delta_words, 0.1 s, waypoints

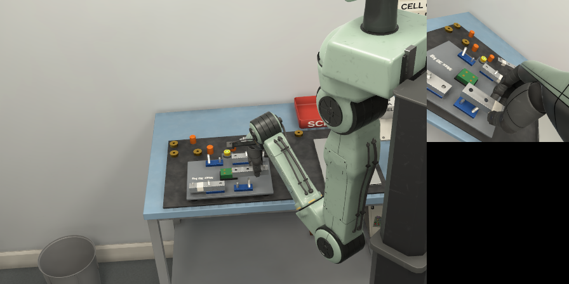R 40 1114 1420, -1 100 1, -3 -1 100, 18, tips 20 38 148, 31 75 150, 7 75 150, -13 51 68. Base. Camera 1222, -5 58 81, 100 8 0

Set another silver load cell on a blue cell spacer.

R right 1 down 10 near 1 tipaway 0 close 14t503529489i498485495m500485494r500500500 B501500500
